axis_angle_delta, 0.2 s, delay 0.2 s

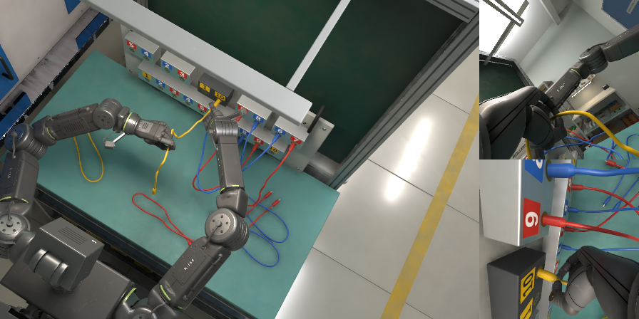R 719 -20 270, 60 77 -22, 0 -27 -96, 0, tips 15 31 90, 16 44 91, 6 38 53, -8 36 46, -18 35 42. L 493 -13 356, 10 -73 -68, -14 66 -73, 0, tips 15 -38 89, 15 -51 90, 5 -38 53, -9 -36 47, -18 -35 42. Base. Camera 16 -312 1710, 38 8 -92, 49 -86 13

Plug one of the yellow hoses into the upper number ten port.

right position: -0.1 -0.3 -0.1; rotation: -0.84 -0.51 -0.16 0.1; thumb: 0.3 2.1 -1.4; index: 0.5 -2.0 -1.6; middle: 0.0 0.0 0.0; ring: 0.0 0.0 0.0; little: 0.1 -0.1 0.1
left position: 0.2 0.0 -0.1; rotation: 0.23 0.96 -0.16 0.1; thumb: 0.3 -1.3 -0.9; index: 0.3 1.3 -0.6; middle: 0.0 0.0 0.0; ring: 0.0 0.0 0.0; little: 0.0 0.0 0.0
base: 0.0 0.0 0.0
